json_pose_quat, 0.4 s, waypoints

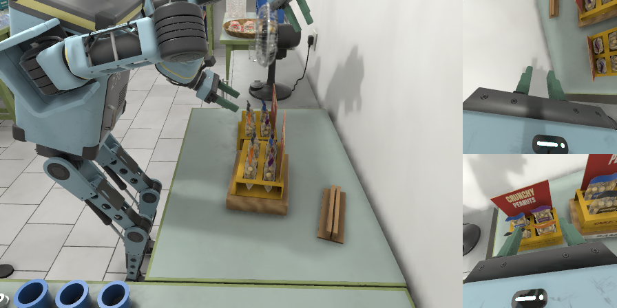R 469 -55 164, 85 1 -53, -3 -100 -6, 75. L 659 -23 387, 47 -40 -79, -64 46 -62, 30. Base. Camera 474 -924 605, -2 80 -60, 100 2 -1
{"right": {"position": [0.469, -0.055, 0.164], "rotation": [0.019, -0.874, 0.027, -0.485], "gripper": 0.075}, "left": {"position": [0.659, -0.023, 0.387], "rotation": [0.131, -0.423, 0.845, -0.300], "gripper": 0.030}, "base": [0.000, 0.000, 0.000]}

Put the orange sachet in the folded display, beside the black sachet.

{"done": true}
